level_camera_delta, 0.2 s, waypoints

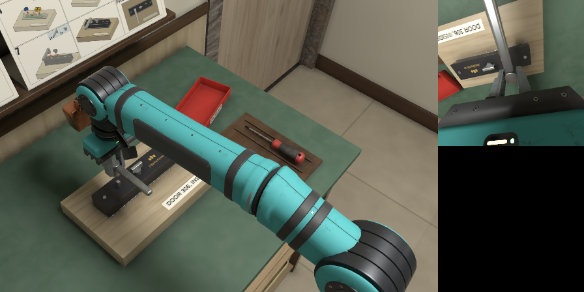R -170 827 645, -1 100 0, -65 0 -76, 23. Base. Camera 992, 6 75 66, 100 -8 0

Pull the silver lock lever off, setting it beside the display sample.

R480484474503500504478 B500500500
